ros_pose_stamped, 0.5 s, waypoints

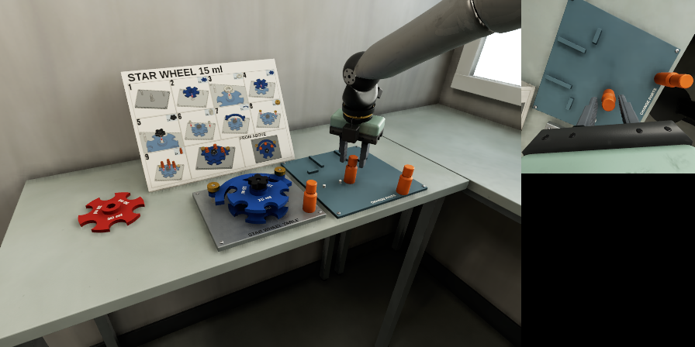R 621 -245 65, 2 -17 -98, -99 -13 0, 38. Base. Camera 336 399 422, 58 -63 -51, -73 -68 0
pose: {position: {x: 0.6210, y: -0.2447, z: 0.0654}, orientation: {x: 0.747, y: -0.659, z: 0.065, w: 0.059}}
gripper: {position: 0.0383}
base: {forward: 0.0000, left: 0.0000, turn_left: 0.000}

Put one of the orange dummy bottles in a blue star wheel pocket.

pose: {position: {x: 0.6204, y: -0.2449, z: 0.0655}, orientation: {x: 0.747, y: -0.659, z: 0.065, w: 0.059}}
gripper: {position: 0.0003}
base: {forward: -0.0001, left: 0.0001, turn_left: 0.000}
